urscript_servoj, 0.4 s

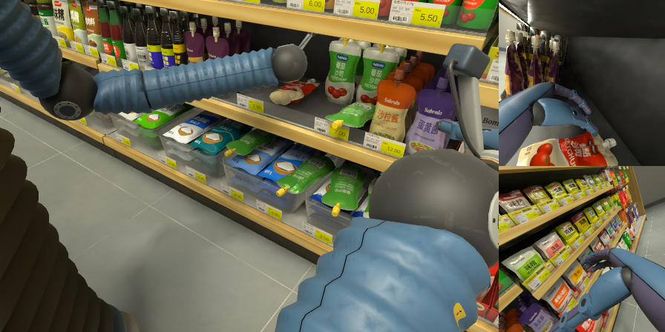R joints 30 25 -35 106 3 -32 110, 797 -17 657, 45 86 -26, 89 -46 0, 116, tips 15 -27 139, 23 111 142, 6 111 142, -11 111 137. L joints 22 20 2 83 131 84 -32, 725 686 486, 59 62 -52, 68 -73 -9, 24, tips 15 -23 144, 23 -61 142, 6 -61 142, -10 -60 137. Torso joints 209. Camera 468 -317 866, 10 81 -58, 99 -13 -2
servoj([0.5269, 0.4281, -0.6171, 1.8442, 0.0450, -0.5582, 1.9247]) # right
rq_move(0) # right
set_thumb([0.015, -0.027, 0.139]) # right
set_index([0.023, 0.111, 0.142]) # right
set_middle([0.006, 0.111, 0.142]) # right
set_ring([-0.011, 0.111, 0.137]) # right
servoj([0.3787, 0.3490, 0.0411, 1.4464, 2.2885, 1.4636, -0.5656]) # left
rq_move(203) # left
set_thumb([0.015, -0.023, 0.144]) # left
set_index([0.023, -0.061, 0.142]) # left
set_middle([0.006, -0.061, 0.142]) # left
set_ring([-0.010, -0.060, 0.137]) # left
set_torso([0.209])

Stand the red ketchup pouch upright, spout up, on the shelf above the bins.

servoj([0.3773, 0.3438, 0.0351, 1.4490, 2.2738, 1.4667, -0.5567]) # left
rq_move(129) # left
set_thumb([0.015, -0.003, 0.143]) # left
set_index([0.023, -0.079, 0.142]) # left
set_middle([0.006, -0.078, 0.142]) # left
set_ring([-0.010, -0.080, 0.137]) # left
